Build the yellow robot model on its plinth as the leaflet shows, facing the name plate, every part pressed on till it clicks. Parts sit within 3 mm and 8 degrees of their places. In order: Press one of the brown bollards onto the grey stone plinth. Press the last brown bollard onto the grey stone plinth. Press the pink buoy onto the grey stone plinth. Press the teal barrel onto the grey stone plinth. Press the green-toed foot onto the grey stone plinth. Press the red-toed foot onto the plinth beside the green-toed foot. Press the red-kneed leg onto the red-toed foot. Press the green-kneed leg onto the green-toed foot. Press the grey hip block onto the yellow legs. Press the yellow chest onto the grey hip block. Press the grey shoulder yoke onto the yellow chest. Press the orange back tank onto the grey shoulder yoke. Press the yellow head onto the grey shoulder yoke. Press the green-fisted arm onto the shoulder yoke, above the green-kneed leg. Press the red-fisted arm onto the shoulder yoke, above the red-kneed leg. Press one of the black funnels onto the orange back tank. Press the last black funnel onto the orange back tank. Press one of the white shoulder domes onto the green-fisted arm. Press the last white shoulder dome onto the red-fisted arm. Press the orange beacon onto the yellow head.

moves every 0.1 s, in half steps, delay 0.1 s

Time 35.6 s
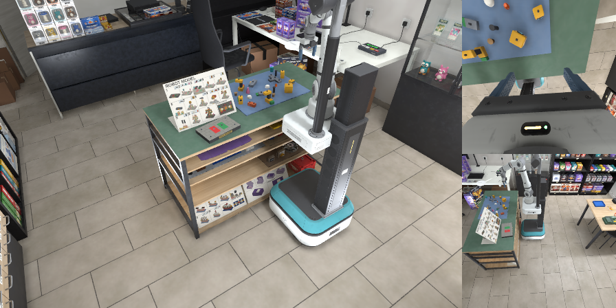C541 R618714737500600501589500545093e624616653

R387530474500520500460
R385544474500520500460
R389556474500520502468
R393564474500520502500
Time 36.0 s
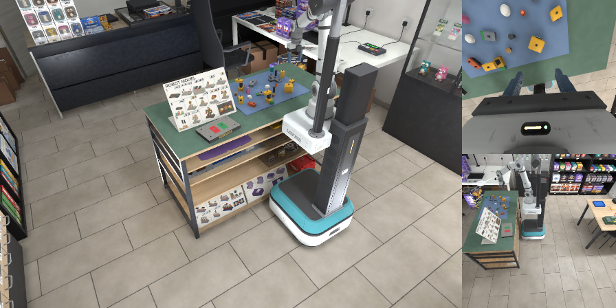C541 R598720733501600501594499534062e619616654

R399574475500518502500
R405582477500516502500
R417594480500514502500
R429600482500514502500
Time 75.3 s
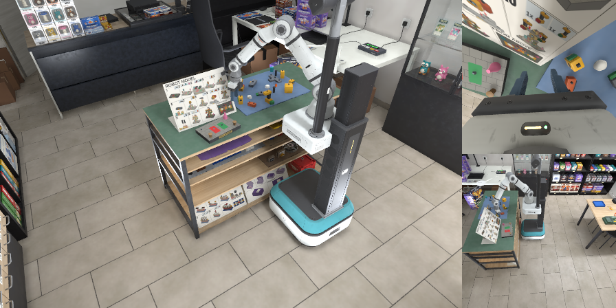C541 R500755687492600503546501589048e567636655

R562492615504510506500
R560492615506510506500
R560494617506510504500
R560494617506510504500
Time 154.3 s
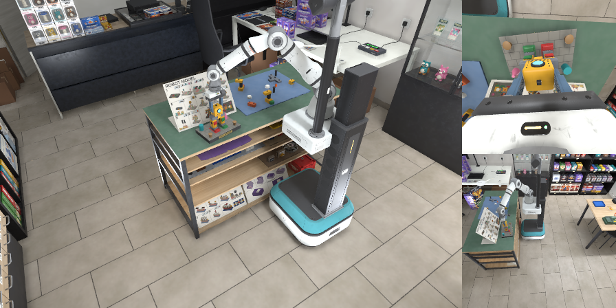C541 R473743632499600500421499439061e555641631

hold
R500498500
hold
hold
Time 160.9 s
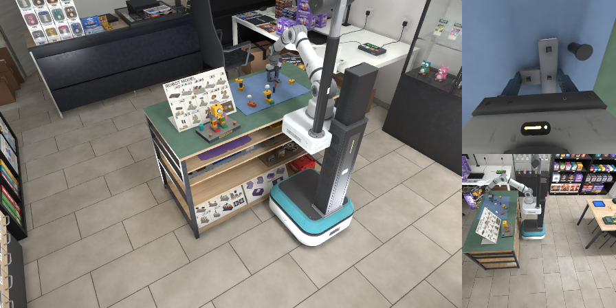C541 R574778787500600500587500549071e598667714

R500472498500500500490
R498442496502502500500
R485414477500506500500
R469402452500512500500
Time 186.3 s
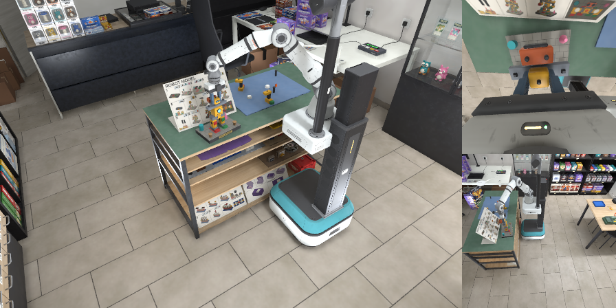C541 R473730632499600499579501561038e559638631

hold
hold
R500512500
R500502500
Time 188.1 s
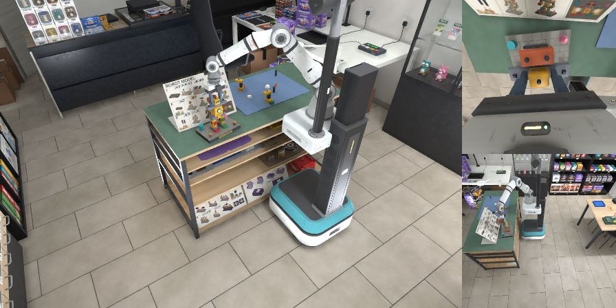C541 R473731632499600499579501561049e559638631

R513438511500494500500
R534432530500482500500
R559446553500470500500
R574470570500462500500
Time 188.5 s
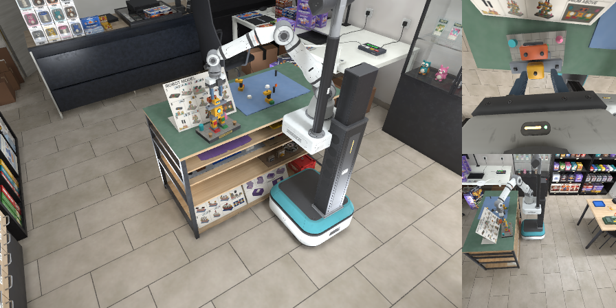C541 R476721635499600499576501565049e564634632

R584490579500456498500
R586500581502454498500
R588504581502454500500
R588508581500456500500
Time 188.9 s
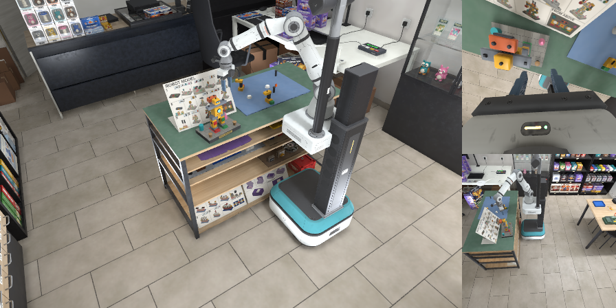C541 R492717649500600499554501584049e578625637

R586510583500456500500
R584514583500454498500
R584516581502454498500
R586520581502454498500
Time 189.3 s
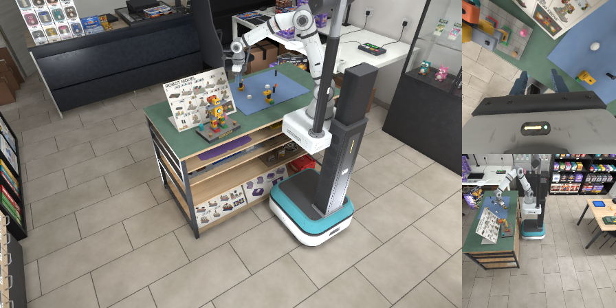C541 R509719665499600499525501597049e589620641

R584522581502454500500
R582524579500454500500
R582528579500456500500
R582532579502456498500
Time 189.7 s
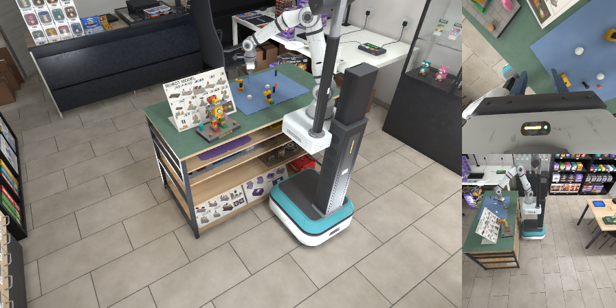C541 R526724681499600500494500600049e597618644

R580538578502456500500
R578544574502458500500
R570552568500462500500
R559558557502466498500
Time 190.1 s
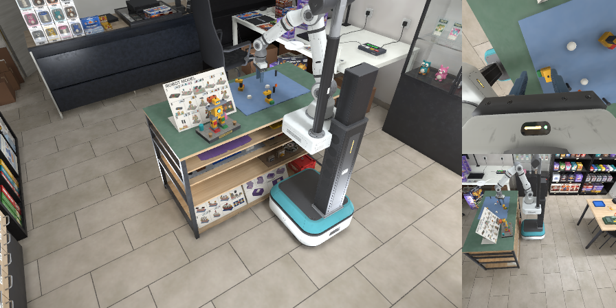C541 R542731696499600500464500593049e601618649

R542558542502474498500
R527554525502484498500
R513540513
R504522504500498500500
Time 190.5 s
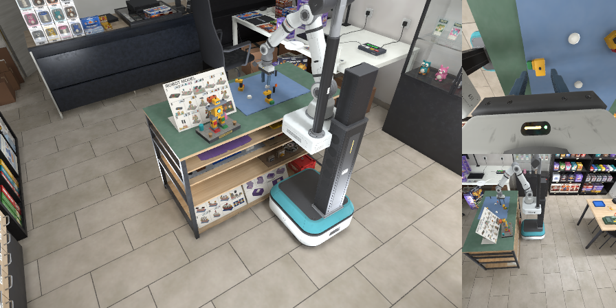C541 R552742705500600500448500585049e599620656

R500506500
hold
hold
R500520500
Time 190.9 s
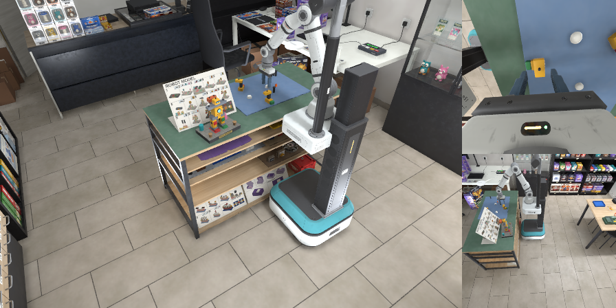C541 R553745706500600500447500585049e598621658

R500542500
R500560500500502500500
R500564500
R500556500
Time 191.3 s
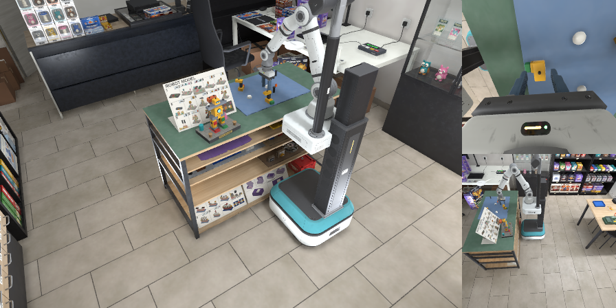C541 R552752706500600500447500585049e595624662

R500544500
R500522500
hold
hold
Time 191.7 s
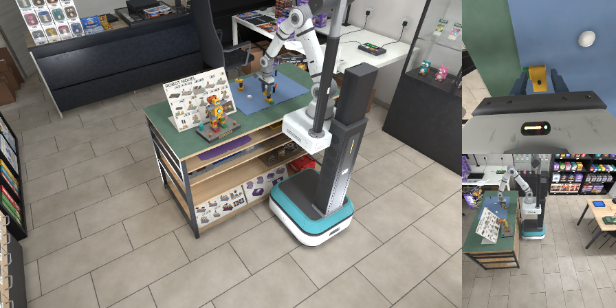C541 R552761706500600500448500585049e590627667

R500500500502500500460
R500500500502500500460
R500500500500500500460
R500498500500500500460
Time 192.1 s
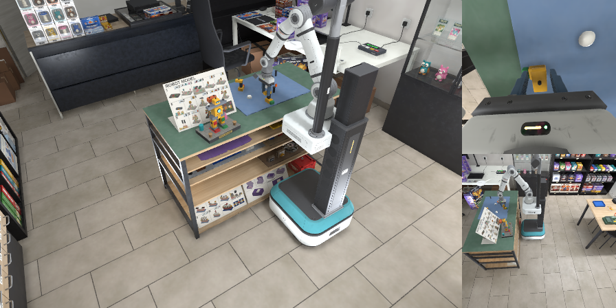C541 R552761706500600501448499585040e590627667

hold
R500500500
R500496500
R500472500
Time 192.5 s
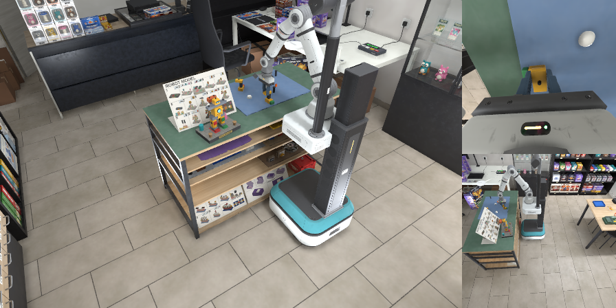C541 R552761706500600501448499585029e590627667

R496440496
R483408481500498500500
R466392464
R445394445498498500500
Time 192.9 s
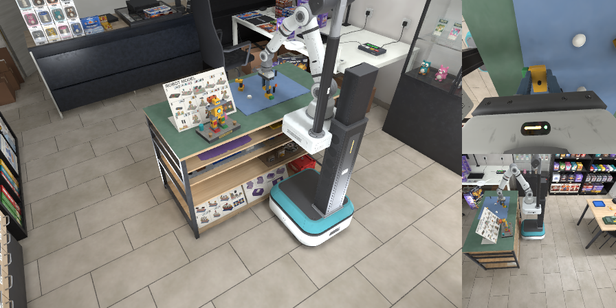C541 R550748704499600501447499585029e595623660

R430408430498496500500
R418424419
R412434415500496500500
R409444411498494500500
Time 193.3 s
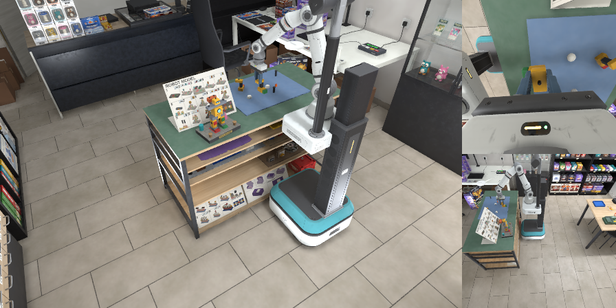C541 R536730690500600501445499584029e599618648

R407452409498494500500
R405460407498494500500
R403464405
R401472403500496502500
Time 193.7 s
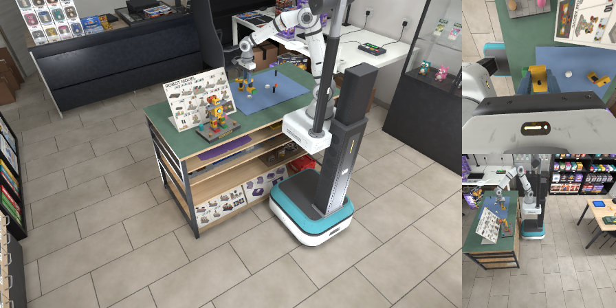C541 R515720670500600501442500581029e593619641

R399478402500494502500
R399490402
R403504407498494500500
R422534426
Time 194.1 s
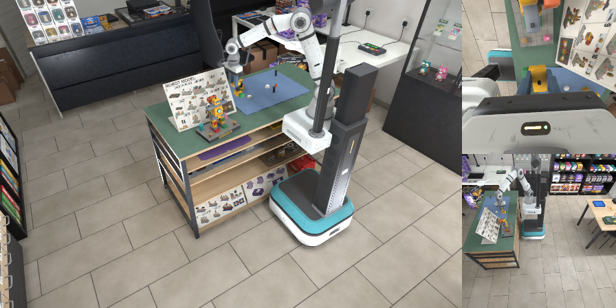C541 R498716653500600501440499580029e584622638

R441560445
R454558461
R462536468
R475514481
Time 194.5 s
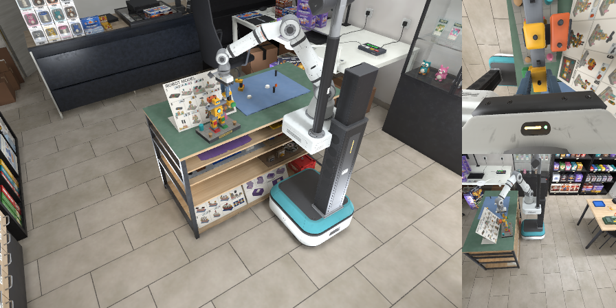C541 R485726643500600500438500579029e571629635

hold
hold
hold
hold
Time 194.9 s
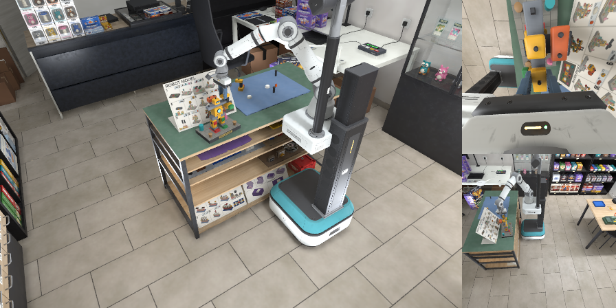C541 R483727641499600500438500579029e568631634

R500504500
R500508500
R500514498
R500516498
R500518500
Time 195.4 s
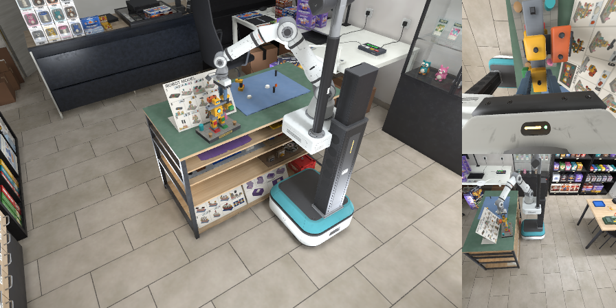C541 R483729641499600500438500579029e568631634

R500520500
R500524500
R500530500
R498532500
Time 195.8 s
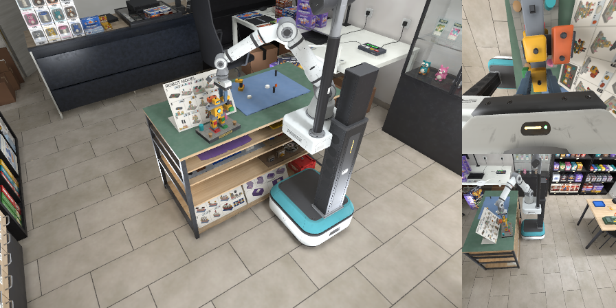C541 R483731641499600500438499579029e567632634

R498528500
R498516498
R498504498
R498500498
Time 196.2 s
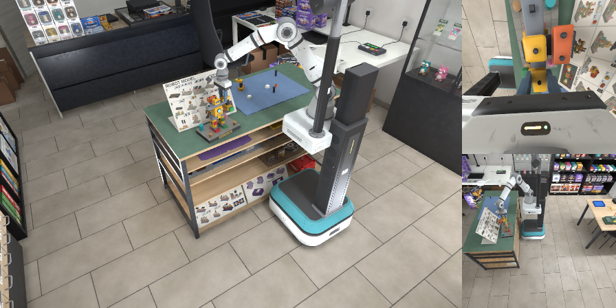C541 R483731641499600500438500579029e567632634

hold
hold
R500502500498498500519
hold
hold
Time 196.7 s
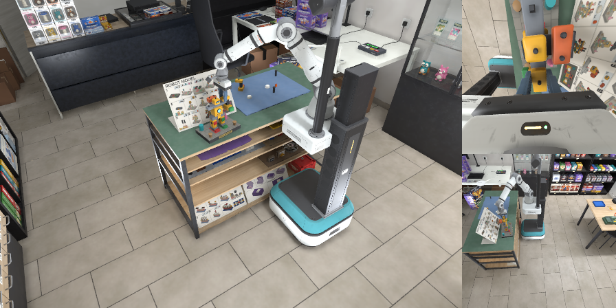C541 R483731641500600500438500579029e567632634

R500500498500500500500
hold
hold
R500496500
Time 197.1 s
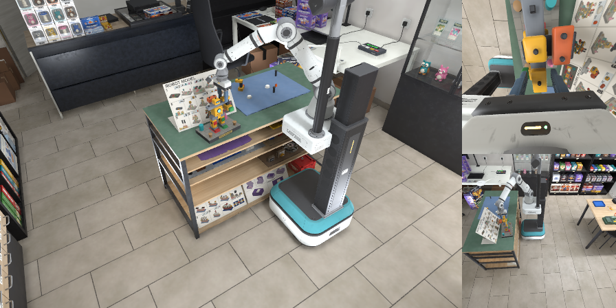C541 R483731641500600500438500578048e567632634

R500474500
R502450508500502500500
R508442542500510502500
R514452581500520500500
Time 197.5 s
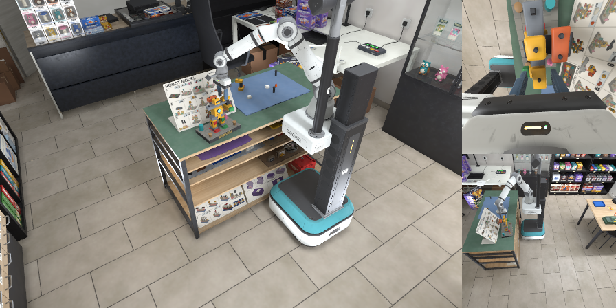C541 R483726641500600500438500579048e568631634

R520468609500526500500
R522482619500528500500
R522490621500530500500
R521496623500530500500
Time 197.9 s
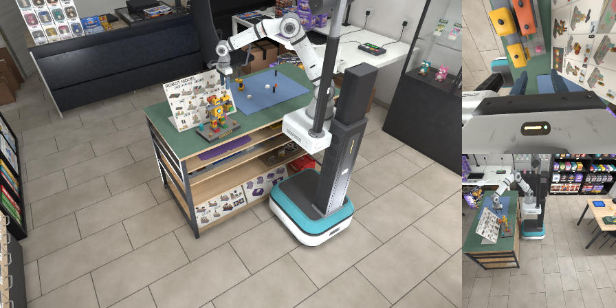C541 R487719660499600500451500587048e573629641

R522500621500530500500
R523504621502530498500
R522506621502530498500
R521510623502530500500
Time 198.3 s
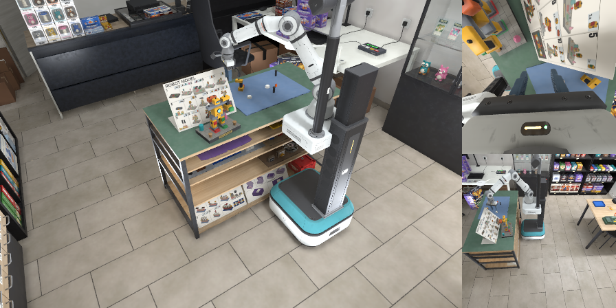C541 R492718685499600499471500596048e573630651

R521512623500530500500
R523514621500530500500
R522520619500530500500
R522522619502530500500
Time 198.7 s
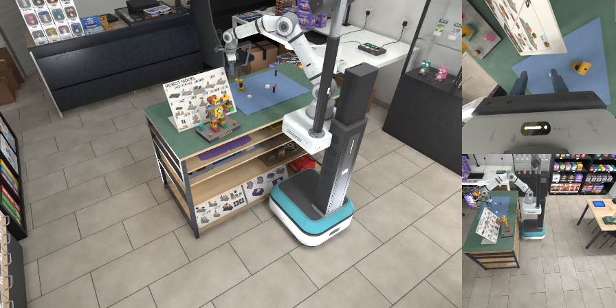C541 R497721712499600499494501600048e572637666

R522528619502530500500
R520534617502528500500
R520544613502528500500
R520552607502526500500
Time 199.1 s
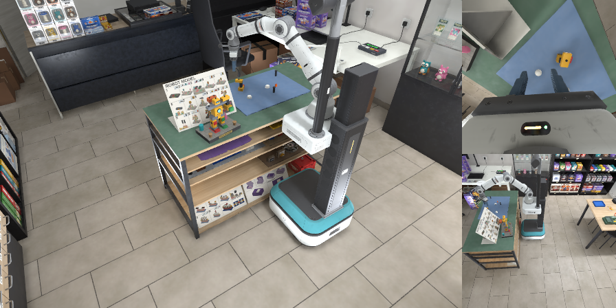C541 R502727736499600500514500599048e570646679

R517560591500522500500
R512564571500518500500
R506560542
R503550522502506500500
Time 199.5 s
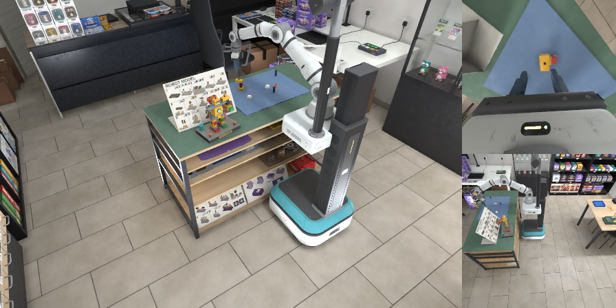C541 R505738752500600499528501596048e568655688

R502530508
R502512502
hold
hold
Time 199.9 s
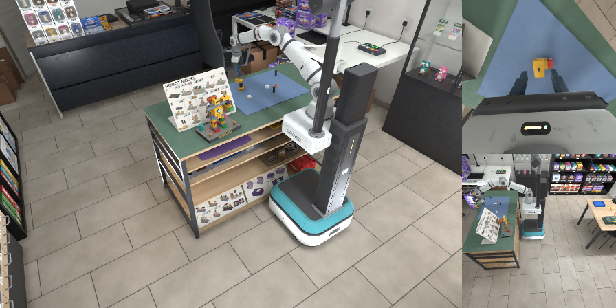C541 R505745755500600500530500595048e567659691

hold
R500520498
R500542498
R500562498
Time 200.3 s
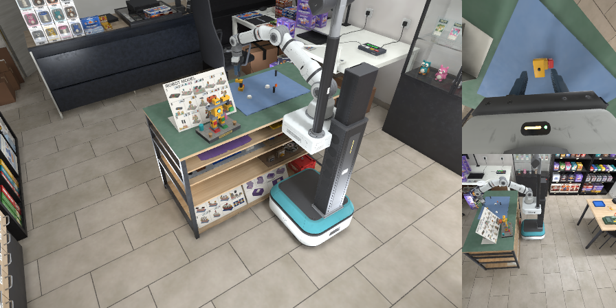C541 R505746755499600500530500595048e567659691

R498566500
R500558498
R500544500
R500524500
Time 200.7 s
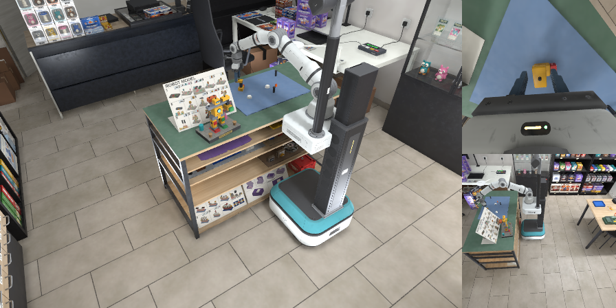C541 R505758754500600500530500595048e565664693

hold
R500498500
hold
hold
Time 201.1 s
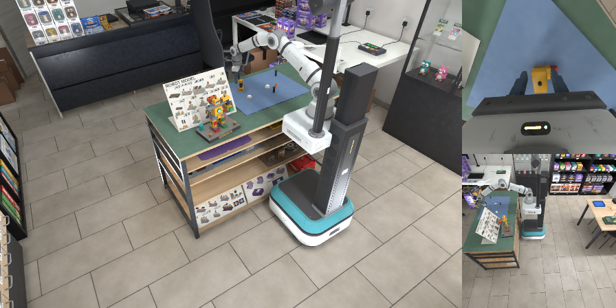C541 R505761754500600500530500595048e564665693

R500500500500498500460
R500498500500498500460
R500500500500500500460
R500498500500500500460
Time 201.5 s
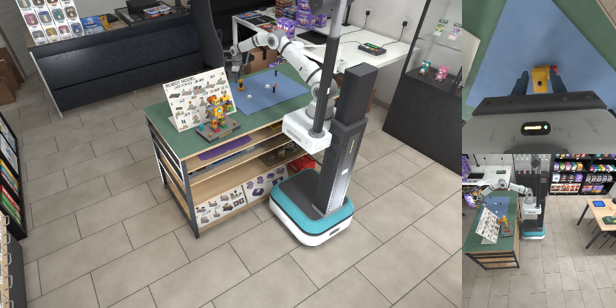C541 R505761755500600500529500596039e564665693

R502500500500500500465
hold
R500484498
R500456498
